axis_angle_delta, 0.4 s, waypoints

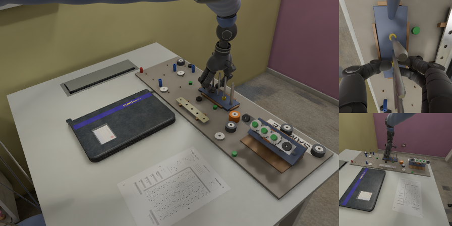R 694 -727 49, -1 13 -99, -69 71 10, 12, tips 0 -20 159, 15 12 159, -15 16 161. Base. Camera -230 -836 705, 72 25 -65, 27 -96 -7

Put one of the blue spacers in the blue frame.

position: 0.8 0.6 10.5; rotation: -0.53 -0.02 0.85 0.3; gripper: 1.9; thumb: 0.0 -0.2 -0.1; index: 0.0 0.8 0.1; middle: 0.0 0.4 0.0
base: 0.0 0.0 0.0
